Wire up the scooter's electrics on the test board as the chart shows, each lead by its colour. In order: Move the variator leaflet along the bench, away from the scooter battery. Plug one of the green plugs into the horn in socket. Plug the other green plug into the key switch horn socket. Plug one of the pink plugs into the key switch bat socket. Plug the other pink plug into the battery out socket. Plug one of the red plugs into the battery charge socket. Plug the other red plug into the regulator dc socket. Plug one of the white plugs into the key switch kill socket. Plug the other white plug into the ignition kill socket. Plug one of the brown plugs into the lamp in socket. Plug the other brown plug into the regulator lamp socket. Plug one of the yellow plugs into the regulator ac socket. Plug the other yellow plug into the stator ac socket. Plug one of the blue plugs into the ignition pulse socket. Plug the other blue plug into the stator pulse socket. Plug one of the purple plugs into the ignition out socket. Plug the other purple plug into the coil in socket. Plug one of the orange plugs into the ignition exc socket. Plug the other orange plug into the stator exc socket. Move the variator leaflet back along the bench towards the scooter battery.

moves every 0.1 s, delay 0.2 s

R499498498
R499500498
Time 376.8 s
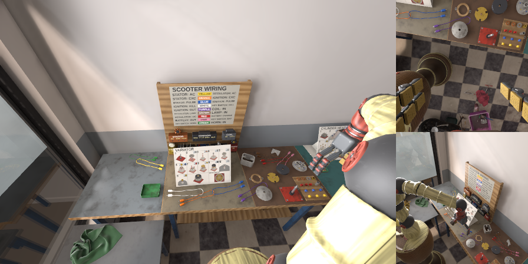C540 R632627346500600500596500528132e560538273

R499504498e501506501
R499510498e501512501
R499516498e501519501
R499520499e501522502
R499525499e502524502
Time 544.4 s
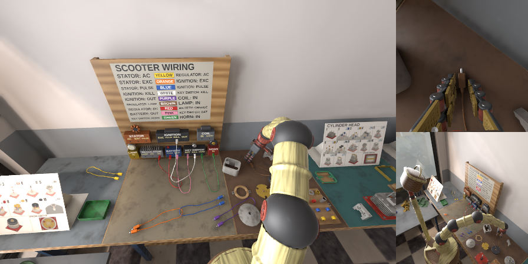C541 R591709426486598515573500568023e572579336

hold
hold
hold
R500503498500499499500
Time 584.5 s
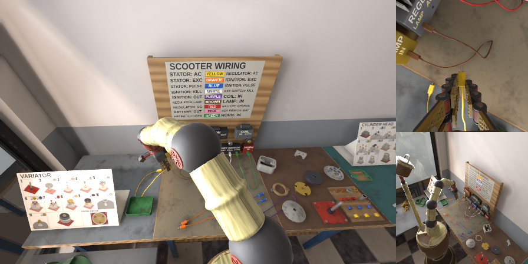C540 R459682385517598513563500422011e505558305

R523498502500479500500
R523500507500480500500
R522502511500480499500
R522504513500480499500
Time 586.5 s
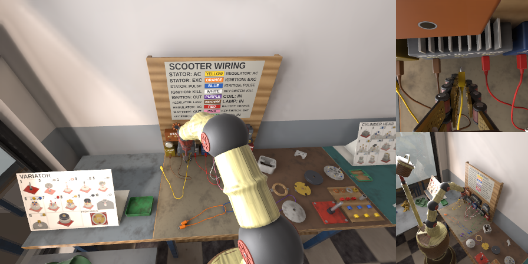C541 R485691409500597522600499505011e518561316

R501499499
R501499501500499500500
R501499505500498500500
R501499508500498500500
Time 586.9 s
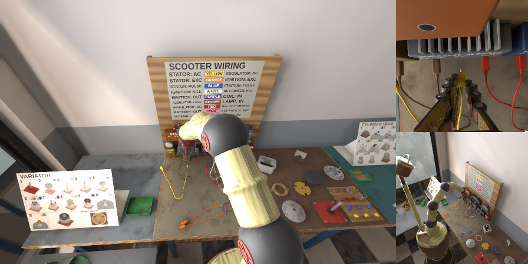C541 R485691410500597522600499506011e518561317

R501499509500498501500
R501499509
R501498510
R501498512501500500500
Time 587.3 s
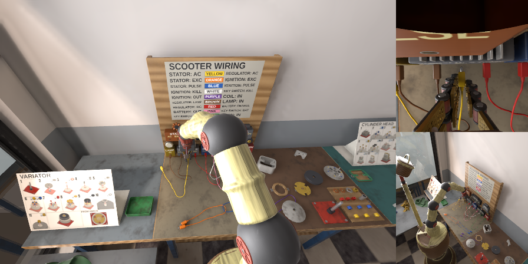C541 R485692414499598522600500508011e518562319

R500498515503500500500
R500499518
R500499522504500501500
R500499523505500501500
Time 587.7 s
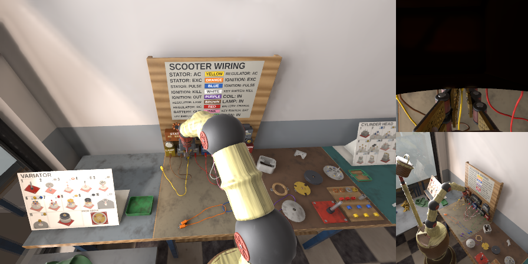C540 R485692417499598522600499508011e517565324

hold
R499499513504500500500
R500498503502500500500
R500498498
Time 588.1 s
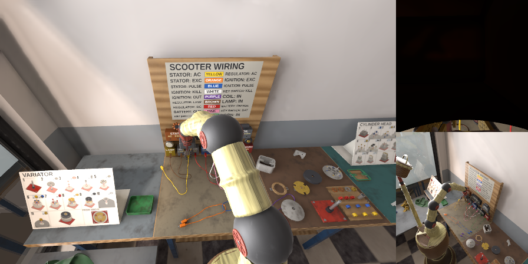C540 R485692420499598521600499509011e517566327

R501498497502500501500
hold
hold
R501498498500500500512
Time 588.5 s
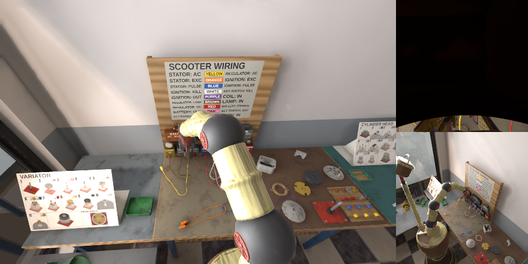C540 R485692416499598522600500509011e518564321

hold
hold
hold
hold
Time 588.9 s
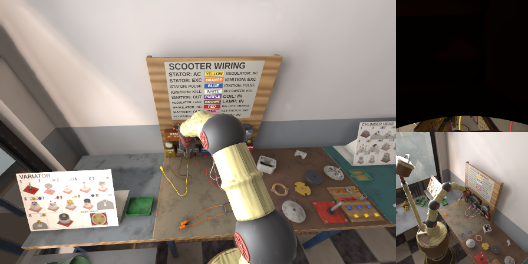C541 R485692415499598522600499509016e518563320

hold
R502498500
R502496498
R502492495
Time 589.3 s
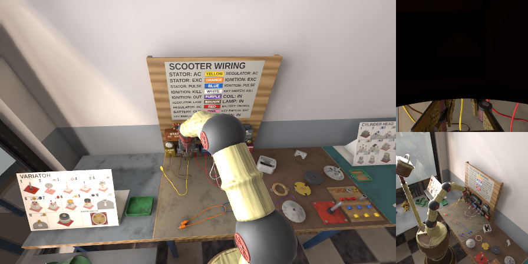C541 R485691416499598522600499509023e518563321

R502486488
R501481482
R496478476500499500500
R490480474500498500500
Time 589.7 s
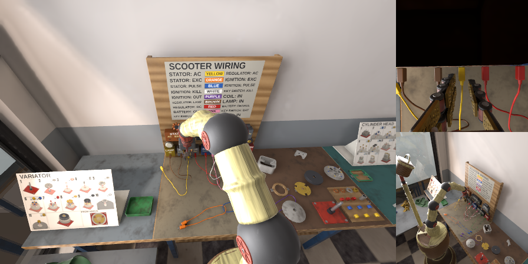C541 R485687411499598522600499509023e519560316

R478486477499495500500
R467494483498493500500
R455500492498490500500
R448505498498489500500
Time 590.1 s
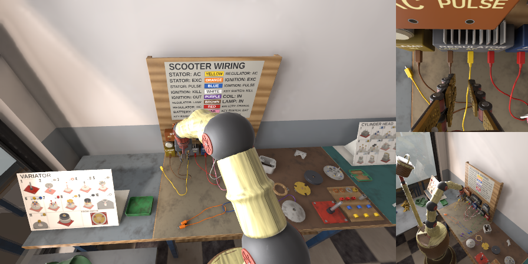C540 R477682403497598521599499515023e517556311

R445507500498488500500
R446507500498488500500
R451505500498489500500
R459503500499491500500
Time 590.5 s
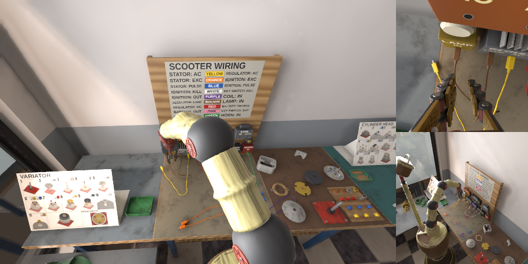C541 R456685402496598518595499530023e507562314

R472503500499494501500
R482501499500496501500
R492499499500498501500
R498498499
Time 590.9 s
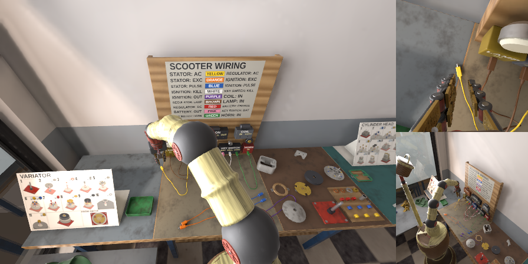C541 R442687402494599516592499539023e501567317

hold
hold
R502506500500497500500
R502515500500495500500
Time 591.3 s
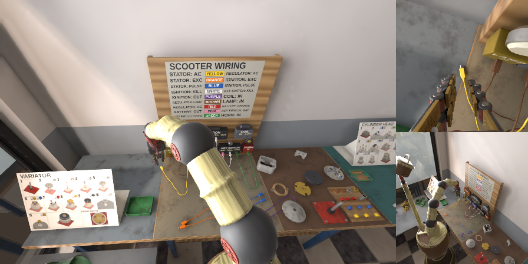C541 R442687403494599516592499540023e500567317

R503527501500491500500
R503533502500490501500
R503536501500491501500
R502532500501495500500
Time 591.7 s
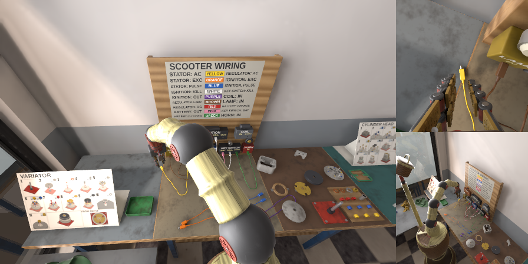C541 R442698404492599514586500551023e499572320

R502525499501498500500
R501518499
R502510499
R502506499
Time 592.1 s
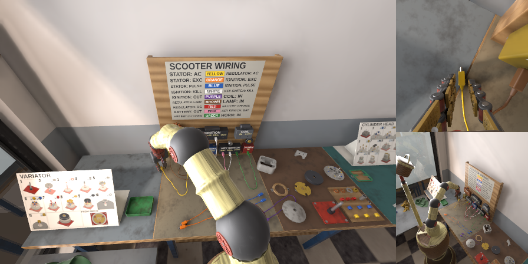C541 R442708404492599515585499553023e497577324

R502503499500500500477
hold
hold
hold
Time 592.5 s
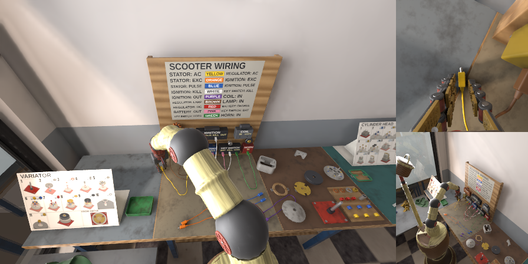C540 R442709404491599515585500553023e496578325

hold
hold
hold
hold
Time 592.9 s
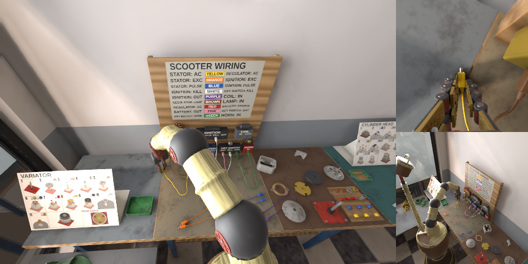C540 R442709404491599514585500553012e497578325

hold
hold
hold
hold
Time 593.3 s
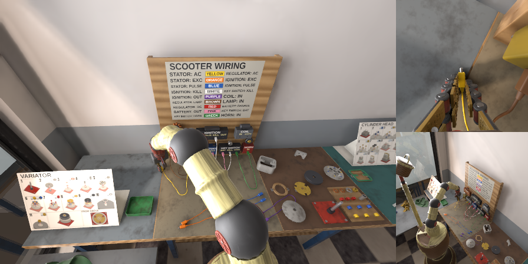C540 R442709404491599514585500553012e497578325

R503499499
R503494499
R503483499
R502469499
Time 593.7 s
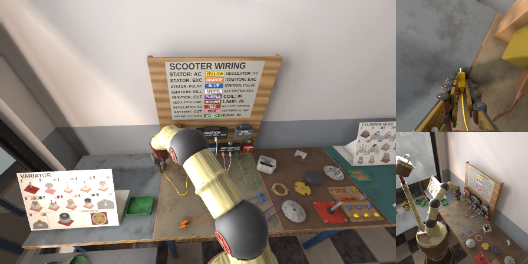C541 R442709404492599514585499553011e497578324

R502456498500501500500
R504449497500503500500
R508445497500506500500
R513445495500510500500
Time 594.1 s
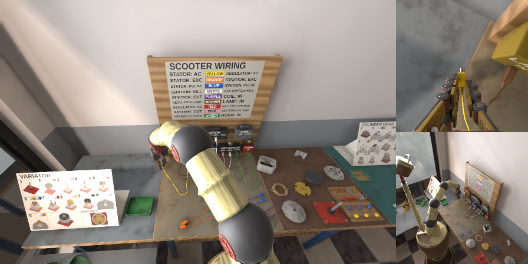C541 R443694403492598515585499552011e500570319

R518445493500514500500
R522446491500518500500
R524447491500519500500
R525450491500520500500
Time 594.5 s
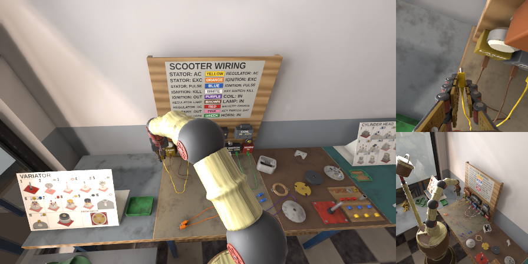C541 R449673401494598517593499536011e507559311

R522456495500518500500
R518465500500515499500
R513479508500511499500
R508491515500507499500
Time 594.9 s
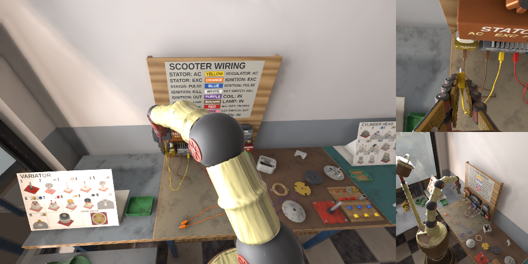C540 R457656399498598519599500513011e512551304

R504501518
R502505518500501500500
R501505513
R501503508
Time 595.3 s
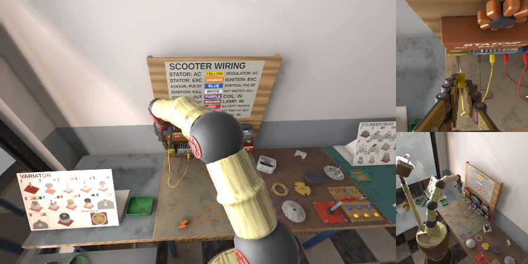C541 R459655406500598518600499506011e512554308

hold
hold
hold
R502498504
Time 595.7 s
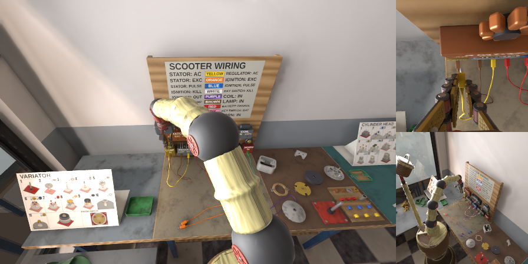C541 R459657408500598519600499506011e511555310

R502498508500499500500
R502498511
R501498510
R501498510501500501500
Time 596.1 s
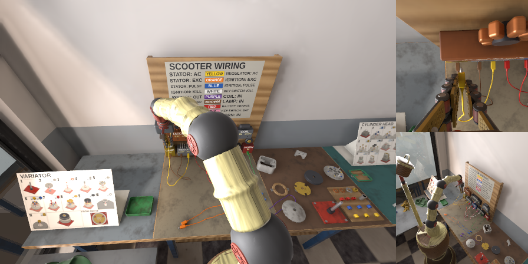C541 R459656411500598518600499507011e511556312

R501497510
R501498512502499500500
R500499516503500500500
R500499519504500500500
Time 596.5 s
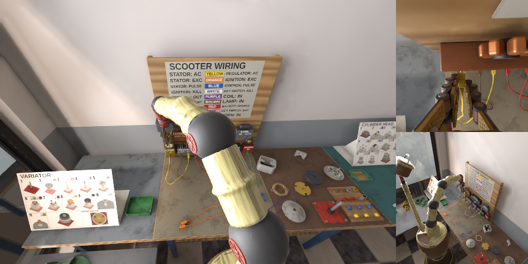C540 R459656415499598518600499508011e510558315

R500499519504500501500
R500499519
R500499517
R500499508504500501500
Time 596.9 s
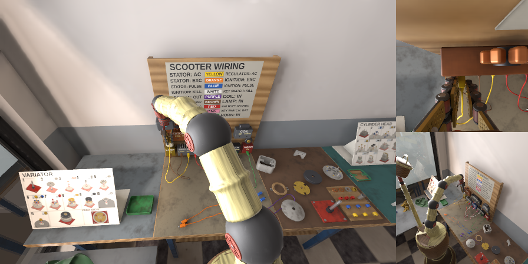C540 R458656419500598517600498508011e508561322

R501498499502500501500
R501498497
hold
hold
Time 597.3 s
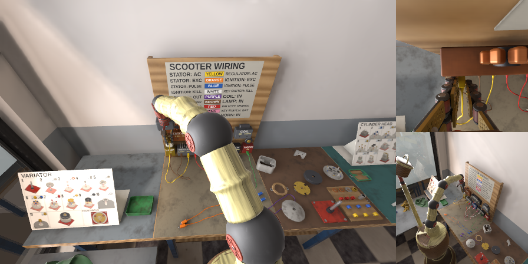C540 R459656415499598518600499508011e510559316

R502498499501501500512
hold
hold
hold
hold
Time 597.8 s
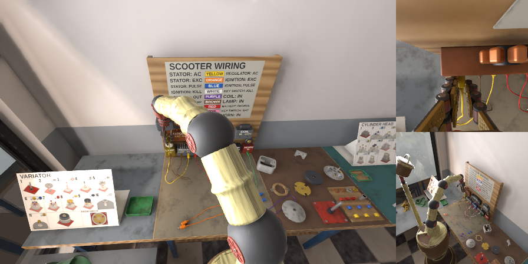C540 R459656415500598518600499508011e510558315

hold
R501498498
R501495496
R501492493
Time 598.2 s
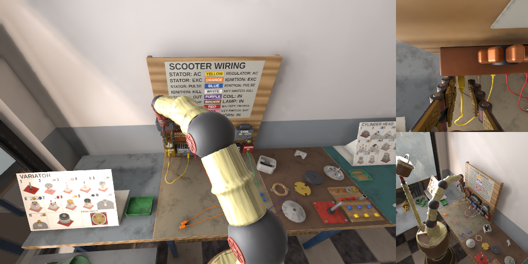C541 R459656415500598519600499507023e510558314

R502486487
R504481481
R509478473500501500500
R516482468500503500500
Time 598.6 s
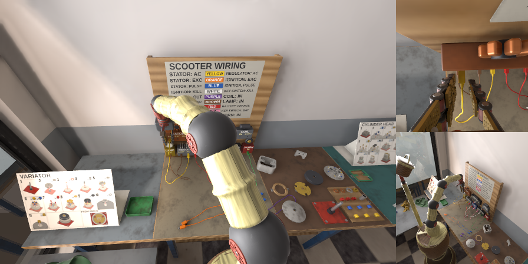C541 R459653411500598519600499507023e512555310

R526490466500506500500
R536498469499508500500
R545507472499511500500
R551512476499512500500
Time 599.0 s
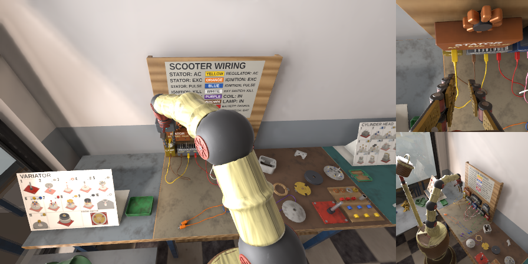C540 R466648400500598520600499502023e519547299

R553516476499513500500
R554515477499513500500
R554515477499513499500
R554514477500513499500
